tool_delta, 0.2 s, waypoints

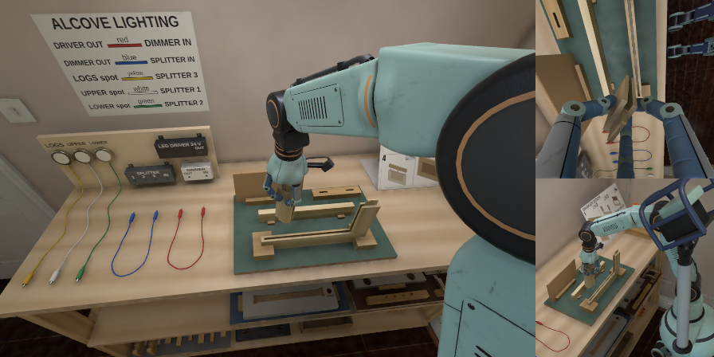R 47 451 401, 1 100 4, -54 4 -84, 19, tips 0 -21 146, 12 10 144, -12 9 144. Base. Camera 664, 0 69 72, 100 0 0

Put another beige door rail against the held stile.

R493530500501498459485t500508497i499495498m502495498 B500500500
